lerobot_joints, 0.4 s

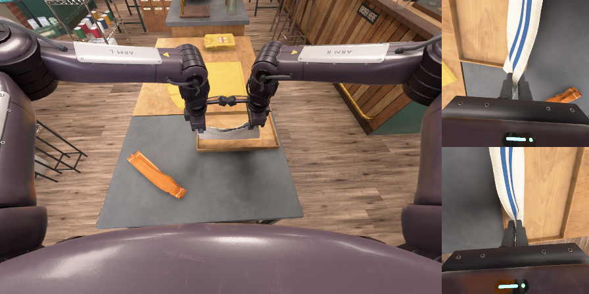R joints 106 26 -116 90 -67 8 60, 545 -118 145, 12 1 -99, 99 9 12, 3. L joints 105 20 -115 91 -69 7 76, 529 80 147, 12 1 -99, -99 -9 -12, 10. Torso joints 748. Base. Head 0 57. Camera 126 1 645, 54 0 -84, 0 -100 0
{"right_j1.pos": 105.6, "right_j2.pos": 25.8, "right_j3.pos": -116.1, "right_j4.pos": 90.5, "right_j5.pos": -67.1, "right_j6.pos": 7.6, "right_j7.pos": 59.5, "right_grip.pos": 3, "left_j1.pos": 105.5, "left_j2.pos": 20.1, "left_j3.pos": -114.8, "left_j4.pos": 91.2, "left_j5.pos": -68.6, "left_j6.pos": 6.9, "left_j7.pos": 75.7, "left_grip.pos": 9, "t1.pos": 747.7, "forward.pos": 0.0, "left.pos": 0.0, "turn_left.pos": 0.0, "pan.pos": 0.0, "tilt.pos": 57.2}

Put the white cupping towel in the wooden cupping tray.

{"right_j1.pos": 105.0, "right_j2.pos": 33.1, "right_j3.pos": -119.0, "right_j4.pos": 93.0, "right_j5.pos": -56.0, "right_j6.pos": -6.8, "right_j7.pos": 55.3, "right_grip.pos": 0, "left_j1.pos": 103.8, "left_j2.pos": 12.6, "left_j3.pos": -116.7, "left_j4.pos": 85.6, "left_j5.pos": -62.6, "left_j6.pos": -6.7, "left_j7.pos": 77.3, "left_grip.pos": 5, "t1.pos": 748.0, "forward.pos": 0.0, "left.pos": -0.2, "turn_left.pos": 0.0, "pan.pos": 0.0, "tilt.pos": 57.2}
